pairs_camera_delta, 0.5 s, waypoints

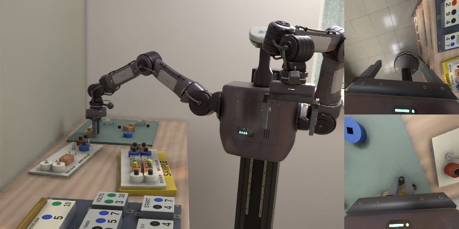R -377 86 1891, -4 97 22, -41 19 -89, 16. L 310 34 1019, -5 97 22, -93 -12 36, 110. Base. Camera 560, 5 -97 -22

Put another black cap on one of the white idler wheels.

R: position x=-8 y=-47 z=-61 rotation rx=-0.6 ry=+6.5 rz=+1.6 grip=-4 | L: position x=+1 y=+0 z=+0 rotation rx=-0.1 ry=+0.0 rz=+0.0 | base forward=+0 left=+0 turn_left=+0.0
